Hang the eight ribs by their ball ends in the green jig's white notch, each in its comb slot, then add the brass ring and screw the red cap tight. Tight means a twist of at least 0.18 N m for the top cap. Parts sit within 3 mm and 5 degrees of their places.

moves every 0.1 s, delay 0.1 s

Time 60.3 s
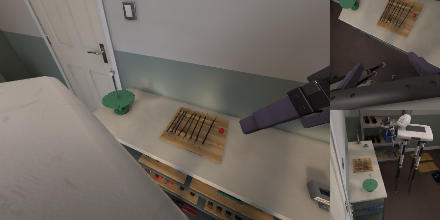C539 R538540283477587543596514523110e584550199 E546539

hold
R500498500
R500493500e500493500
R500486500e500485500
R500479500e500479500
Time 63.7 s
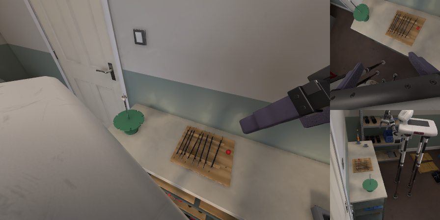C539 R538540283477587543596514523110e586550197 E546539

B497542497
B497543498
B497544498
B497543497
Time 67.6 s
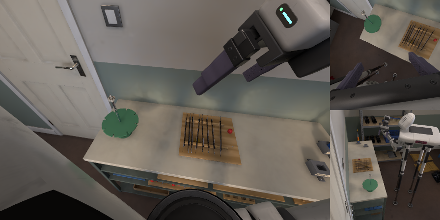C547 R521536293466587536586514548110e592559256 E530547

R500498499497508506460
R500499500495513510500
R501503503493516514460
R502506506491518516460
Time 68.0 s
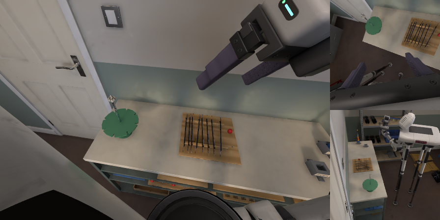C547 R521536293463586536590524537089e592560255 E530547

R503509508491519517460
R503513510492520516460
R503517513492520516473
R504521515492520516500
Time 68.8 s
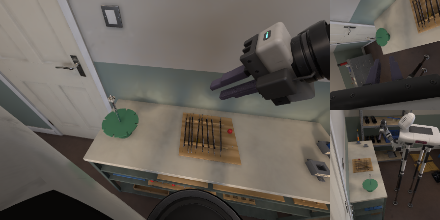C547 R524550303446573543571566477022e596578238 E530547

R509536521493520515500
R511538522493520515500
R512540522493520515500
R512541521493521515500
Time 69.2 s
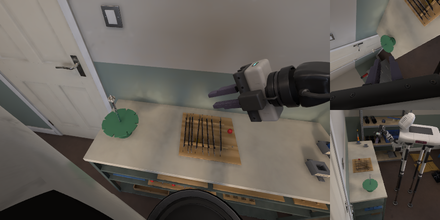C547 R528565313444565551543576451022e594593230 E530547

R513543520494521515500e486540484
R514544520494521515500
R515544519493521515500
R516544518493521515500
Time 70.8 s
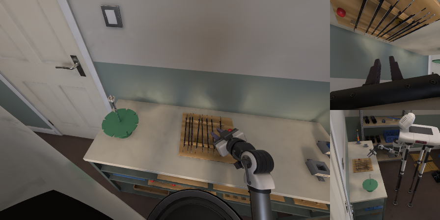C547 R555637335483555582413530462022e555648208 E530547

R512533498493523512500e466523508
R510532498493523511500e456529516
R507528498494521510500e454528520
R505524499495519509500e462520518
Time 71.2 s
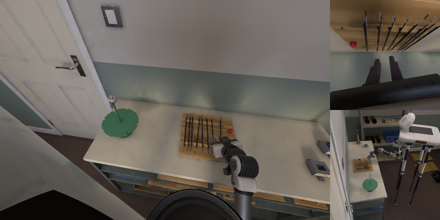C547 R560651334500561579401511492022e540658211 E530547

R503518499496515507500e473513514
R502512499497509504500e483508510
R501507499498505502500e490504506
hold
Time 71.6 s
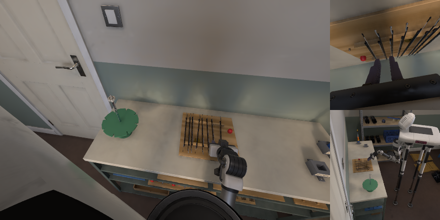C547 R562659334511566574401501514022e527664216 E530547

hold
hold
R502508504
R505517509500501500500
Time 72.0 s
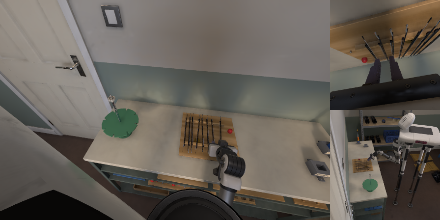C547 R562660334512567574401500516022e526665217 E530547

R505519512
R503516513
R502513512
R501511510
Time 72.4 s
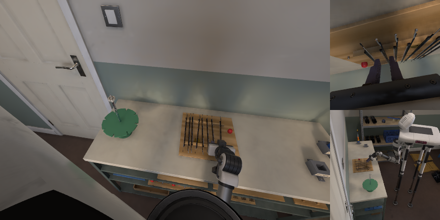C547 R564667338512567573401500517022e526665219 E530547

R501508507
R501505505
hold
hold
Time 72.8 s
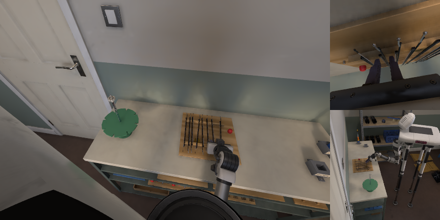C547 R564671342512567573401500516022e525666221 E530547

R500500500500500500478
hold
hold
hold
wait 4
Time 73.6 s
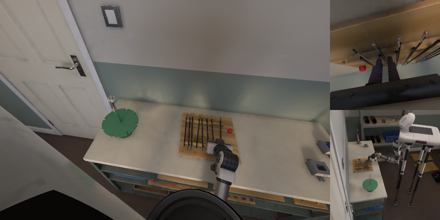C547 R564671342512567573401500516009e525666221 E530547

hold
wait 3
R500492500
R500483500500499499500e495504512
R496477502502492497500
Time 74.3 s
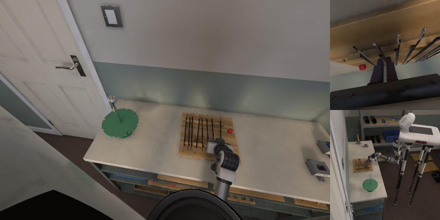C547 R564668342512567573401500516008e525666222 E530547

R490475506505484495500
R481472510506479493500
R474470513506477491500
R469471515506478491500e495504526
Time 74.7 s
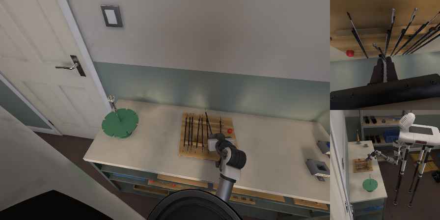C547 R558657345499561579401508493008e525667227 E530547

R468473515505481492500e493504528
R468474514504483492500e507499520
R466474514503483491500e527494510
R465474515503484491500e540489507
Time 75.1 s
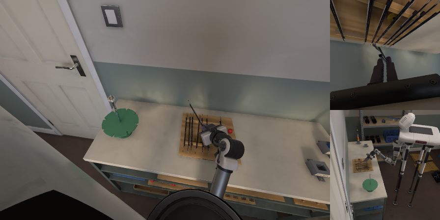C547 R545646351484557580408522466008e525668237 E530547

R460472517504484491500e546484512
R453469518504483489500e551479521
R448467519503482488500e551473533
R447466519503483488500e546468544
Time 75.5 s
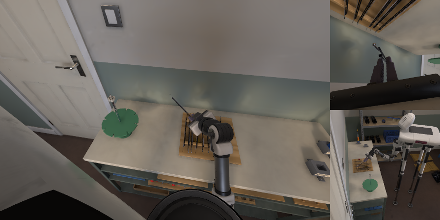C547 R527633358474557578424537447008e545661243 E530547

R446468518503484487500e539464551
R446469517502485487500
R446470517502487486500
R446471516502488486500
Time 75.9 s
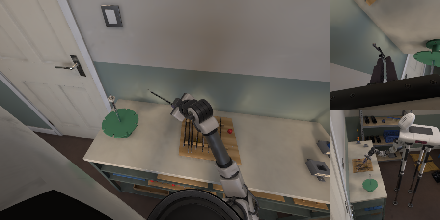C547 R504619366468561572446551433008e563646265 E530547

R445472516502489485500
R445473515501489484500e492447567
R445474514501490484500e482444564
R445476514501492483500e473445559
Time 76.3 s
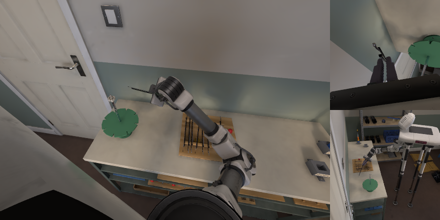C547 R481607372471567568471562427008e563625294 E530547

R444478513501493482500
R443480512501493480500
R442483511502494479500e449445542
R442486510502495478500e441441535
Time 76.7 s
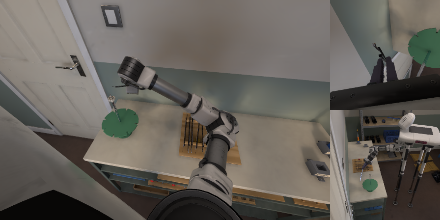C547 R456598378484573567498567426008e547601318 E530547

R444493509502496476500
R446502507502496475500
R452515504502497474500
R461529500503498474500
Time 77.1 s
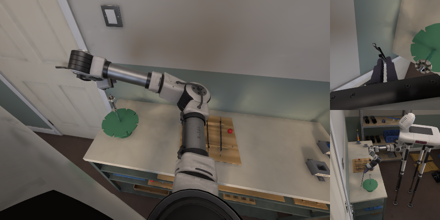C547 R433597381506573568526565429008e520580330 E530547

R472538498503499477500e452487500
R485542497502500482500e467492498
R495536497501500488500e478504499
R499526497500500493500e489510500
